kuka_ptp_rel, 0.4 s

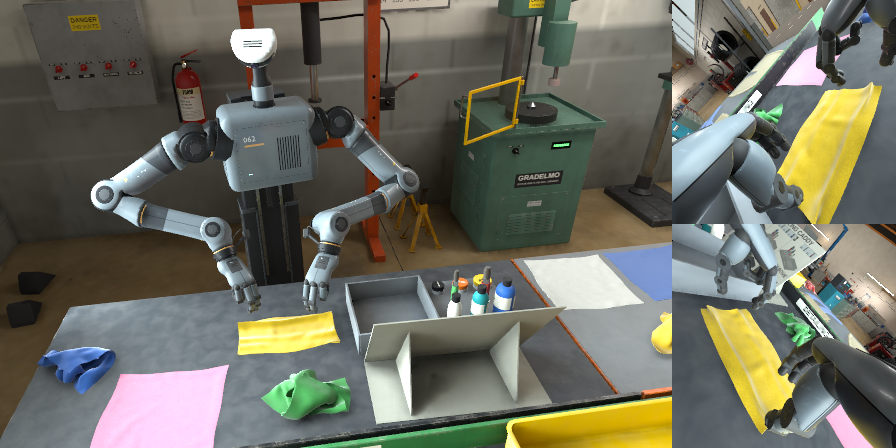R joints -3 69 -50 139 -1 -53 61, 395 -164 908, 8 0 -100, 95 32 7, 50, tips 16 13 124, 27 80 125, 6 80 124, -13 40 67. L joints 22 45 -59 123 17 -57 36, 461 22 910, 6 -3 -100, -76 64 -7, 50, tips 17 -14 124, 27 -80 125, 6 -80 125, -13 -40 67. Torso joints 739. Base. Camera 1516 -233 1782, -83 25 -50, 31 95 -4

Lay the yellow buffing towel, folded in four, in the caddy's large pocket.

R: PTP_REL {A1 9.37, A2 2.73, A3 -4.61, A4 -1.32, A5 12.91, A6 6.86, A7 -13.76}
L: PTP_REL {A1 11.39, A2 -0.98, A3 -3.03, A4 -7.63, A5 18.82, A6 5.38, A7 -16.51}
